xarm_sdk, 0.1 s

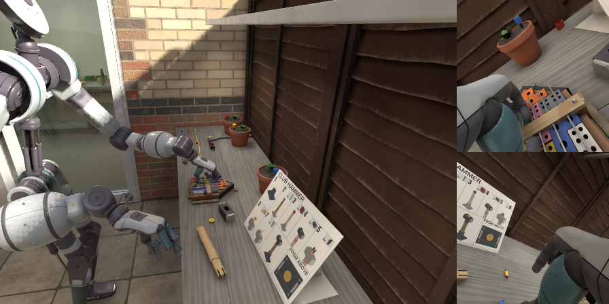R 518 -600 950, 37 -28 -88, 76 -46 47, 36, tips 22 19 153, 22 96 155, 8 54 93. L 716 5 808, 1 3 -100, -100 0 -1, 18, tips 24 -32 133, 25 -87 135, 9 -54 91. Base. Camera 570 -1225 1571, 19 89 -42, 98 -20 2
right.set_servo_cartesian([517.6, -599.5, 949.7, 152.2, 2.3, 57.7])
right.set_gripper_position(254)
right.move_thumb(21.6, 19.5, 153.1)
right.move_index(21.8, 96.3, 155.0)
right.move_middle(8.4, 54.4, 92.8)
left.set_servo_cartesian([716.1, 4.6, 807.6, -179.3, 1.5, -90.0])
left.set_gripper_position(130)
left.move_thumb(24.0, -31.9, 133.1)
left.move_index(25.1, -86.7, 134.9)
left.move_middle(8.8, -54.2, 91.4)
base.move(0.0, 0.0, 0.0)

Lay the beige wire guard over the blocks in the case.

right.set_servo_cartesian([517.6, -599.3, 949.5, 152.3, 2.3, 57.7])
right.set_gripper_position(256)
right.move_thumb(21.7, 19.1, 153.2)
right.move_middle(8.4, 54.5, 93.0)
left.set_servo_cartesian([716.2, 4.6, 807.4, -179.3, 1.5, -90.0])
left.set_gripper_position(115)
left.move_thumb(23.7, -33.5, 133.6)
left.move_index(25.1, -84.7, 134.9)
left.move_middle(8.8, -53.9, 92.7)
base.move(0.1, 0.1, 0.0)
